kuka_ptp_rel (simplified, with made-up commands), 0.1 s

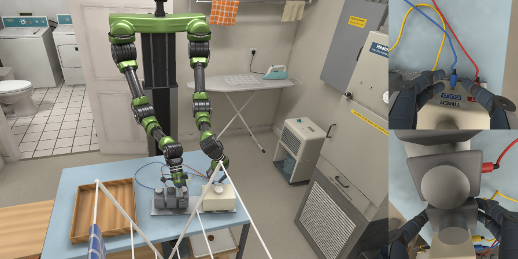R joints -17 37 56 -11 -52 -144, 735 -9 935, 4 22 -97, -98 18 0, 66, tips 0 -42 146, 12 41 147, -12 41 147. L joints -9 39 57 -35 -94 -94, 694 174 950, -1 -9 -100, 18 98 -9, 26, tips 0 22 145, 12 -22 147, -12 -21 147. Torso joints 711. Base. Camera 1575 -203 1889, -80 23 -55, 25 97 4

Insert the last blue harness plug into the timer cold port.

R: PTP_REL {A1 -0.01, A2 -0.06, A3 0.13, A4 0.00, A5 -0.06, A6 0.00}
R: GRIP(48.5)
R: SET_thumb({thumb_x 0.0, thumb_y 11.1, thumb_z -6.0})
R: SET_index({index_x 0.0, index_y -9.4, index_z -3.0})
R: SET_middle({middle_x 0.0, middle_y -9.0, middle_z -3.0})
L: PTP_REL {A1 -0.03, A2 -0.87, A3 0.87, A4 -0.06, A5 0.83, A6 0.61}
L: GRIP(26.3)
